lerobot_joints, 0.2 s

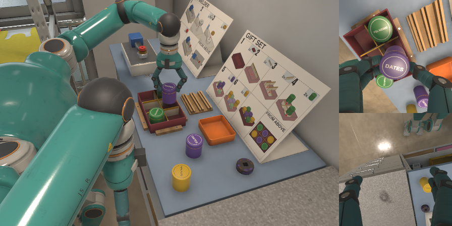R joints 119 108 -56 135 129 -104 -28, 292 -294 1072, 0 0 -100, 0 100 0, 126, tips 0 -75 146, 12 74 147, -12 74 147. L joints 111 75 -66 115 -75 96 47, 447 197 981, 1 0 -100, 94 -34 1, 47, tips 0 32 145, 12 -32 146, -12 -32 147. Torso joints 405. Base. Camera 338 -568 1517, 11 75 -65, 99 -14 0
{"right_j1.pos": 119.4, "right_j2.pos": 107.8, "right_j3.pos": -55.9, "right_j4.pos": 134.9, "right_j5.pos": 129.5, "right_j6.pos": -103.6, "right_j7.pos": -28.1, "right_grip.pos": 100, "right_thumb_x.pos": 0.0, "right_thumb_y.pos": -74.9, "right_thumb_z.pos": 145.6, "right_index_x.pos": 11.5, "right_index_y.pos": 73.7, "right_index_z.pos": 146.7, "right_middle_x.pos": -11.5, "right_middle_y.pos": 73.6, "right_middle_z.pos": 146.7, "left_j1.pos": 110.7, "left_j2.pos": 74.9, "left_j3.pos": -66.1, "left_j4.pos": 115.3, "left_j5.pos": -75.3, "left_j6.pos": 95.7, "left_j7.pos": 47.3, "left_grip.pos": 37, "left_thumb_x.pos": 0.0, "left_thumb_y.pos": 31.6, "left_thumb_z.pos": 145.3, "left_index_x.pos": 11.5, "left_index_y.pos": -32.4, "left_index_z.pos": 146.4, "left_middle_x.pos": -11.5, "left_middle_y.pos": -32.2, "left_middle_z.pos": 146.6, "t1.pos": 404.8, "forward.pos": 0.0, "left.pos": 0.0, "turn_left.pos": 0.0}

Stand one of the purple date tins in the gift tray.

{"right_j1.pos": 119.4, "right_j2.pos": 107.7, "right_j3.pos": -55.9, "right_j4.pos": 134.9, "right_j5.pos": 129.4, "right_j6.pos": -103.7, "right_j7.pos": -28.0, "right_grip.pos": 100, "right_thumb_x.pos": 0.0, "right_thumb_y.pos": -74.9, "right_thumb_z.pos": 145.6, "right_index_x.pos": 11.5, "right_index_y.pos": 73.6, "right_index_z.pos": 146.8, "right_middle_x.pos": -11.5, "right_middle_y.pos": 73.6, "right_middle_z.pos": 146.8, "left_j1.pos": 111.0, "left_j2.pos": 75.6, "left_j3.pos": -68.0, "left_j4.pos": 115.5, "left_j5.pos": -75.4, "left_j6.pos": 94.6, "left_j7.pos": 47.0, "left_grip.pos": 25, "left_thumb_x.pos": 0.0, "left_thumb_y.pos": 8.1, "left_thumb_z.pos": 137.5, "left_index_x.pos": 11.5, "left_index_y.pos": -14.4, "left_index_z.pos": 141.9, "left_middle_x.pos": -11.5, "left_middle_y.pos": -12.3, "left_middle_z.pos": 141.7, "t1.pos": 404.9, "forward.pos": 0.0, "left.pos": -0.2, "turn_left.pos": 0.0}
